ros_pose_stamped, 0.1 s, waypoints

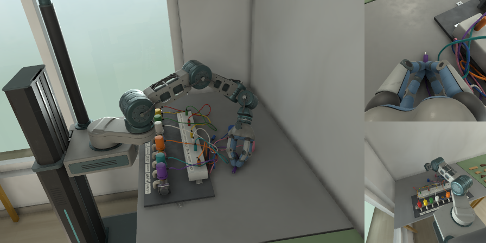R 569 -156 13, -36 -57 -74, -31 82 -47, 5, tips 0 -12 158, 11 0 159, 0 13 158, -12 0 158. Base. Camera 291 -1046 782, 7 85 -52, 98 -14 -10
pose: {position: {x: 0.5685, y: -0.1563, z: 0.0127}, orientation: {x: 0.101, y: -0.928, z: 0.280, w: 0.224}}
gripper: {position: 0.0054}
thumb: {thumb_x: 0.0000, thumb_y: -0.0115, thumb_z: 0.1585}
index: {index_x: 0.0111, index_y: 0.0000, index_z: 0.1590}
middle: {middle_x: 0.0000, middle_y: 0.0128, middle_z: 0.1581}
ring: {ring_x: -0.0124, ring_y: 0.0000, ring_z: 0.1584}
base: {forward: 0.0000, left: 0.0000, turn_left: 0.000}

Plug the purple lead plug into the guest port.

pose: {position: {x: 0.5685, y: -0.1575, z: 0.0124}, orientation: {x: 0.097, y: -0.928, z: 0.279, w: 0.226}}
gripper: {position: 0.0000}
thumb: {thumb_x: 0.0000, thumb_y: -0.0040, thumb_z: 0.1575}
index: {index_x: 0.0027, index_y: 0.0000, index_z: 0.1570}
middle: {middle_x: 0.0000, middle_y: 0.0063, middle_z: 0.1572}
ring: {ring_x: -0.0079, ring_y: 0.0000, ring_z: 0.1575}
base: {forward: 0.0000, left: 0.0000, turn_left: 0.001}
